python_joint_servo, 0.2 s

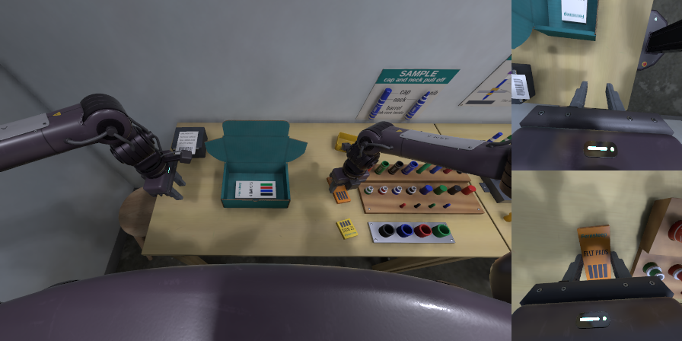R joints 75 47 -112 78 -56 -4 112, 483 -314 818, -1 0 -100, 18 -98 0, 51. L joints 82 64 -97 117 -72 -4 52, 400 224 972, 0 -16 -99, -100 -1 0, 34. Torso joints 829. Base. Head 0 58. Camera 125 0 1525, 53 0 -85, 0 -100 0
right.servo_j([1.305, 0.826, -1.951, 1.363, -0.975, -0.063, 1.947])
right.gripper.move(0.051)
left.servo_j([1.438, 1.118, -1.685, 2.040, -1.259, -0.061, 0.902])
left.gripper.move(0.034)
torso.move(0.829)
base.move(0.000, 0.000, 0.000)
head.move(0.001, 1.013)

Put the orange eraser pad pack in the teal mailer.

right.servo_j([1.337, 0.857, -1.937, 1.414, -1.011, -0.072, 1.955])
right.gripper.move(0.047)
left.servo_j([1.438, 1.118, -1.685, 2.041, -1.258, -0.062, 0.903])
